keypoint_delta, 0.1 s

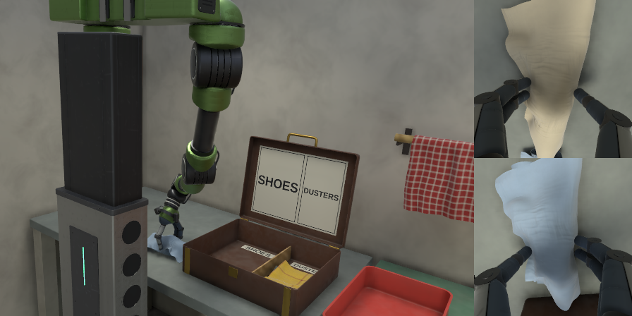R -235 716 1515, 0 100 0, 59 0 81, 66, tips 0 -42 145, 12 41 146, -12 42 147. L -486 717 1695, 0 100 0, 58 0 81, 68, tips 0 42 145, 12 -42 146, -12 -44 147. Base. Camera 1532, 1 23 97, 100 -5 0

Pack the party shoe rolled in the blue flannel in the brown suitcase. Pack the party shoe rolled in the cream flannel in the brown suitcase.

R500505500512500515489500484t500505500i500495500m500495500 L500505501495501493505501507t500495500i500505500m500504500 B500500500
